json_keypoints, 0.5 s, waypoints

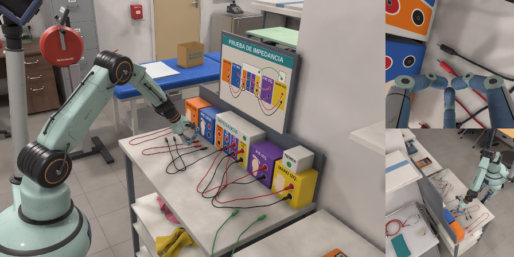R 609 218 896, 51 -9 -85, -84 16 -52, 7, tips 0 -12 133, 10 6 132, -10 6 132. Camera -59 -963 1677, 44 77 -47, 87 -49 1
{"arm": {"points": [547.5, 228.8, 998.7, 620.6, 216.0, 903.4, 597.7, 220.3, 889.2], "thumb": [0.0, -12.2, 132.9], "index": [9.6, 5.7, 132.5], "middle": [-10.1, 5.6, 132.4]}}

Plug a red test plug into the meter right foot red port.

{"arm": {"points": [561.3, 222.4, 975.8, 641.0, 205.9, 885.3, 607.7, 212.9, 863.7], "thumb": [0.0, -18.2, 132.8], "index": [15.8, 9.3, 132.4], "middle": [-15.5, 9.0, 132.4]}}
